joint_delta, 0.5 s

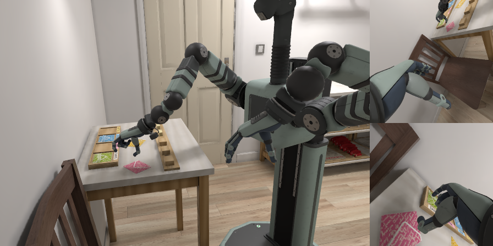R joints 134 -2 22 97 43 9 25, 620 -186 62, 23 -13 -96, 86 -43 27, 40, tips 13 3 98, 13 75 98, 5 37 62, -8 34 56. L joints 165 66 44 108 65 -32 -80, 436 305 202, -1 0 -100, -77 64 0, 81, tips 13 10 103, 18 -89 104, 3 -89 105, -11 -90 102. Torso joints 590. Base. Camera 821 741 476, -42 -85 -31, -89 45 -3

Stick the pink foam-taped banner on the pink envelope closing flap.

R531565465546446528440492t500507493i500493494m500500500r500500499 L500499501501500500501500 B500500500
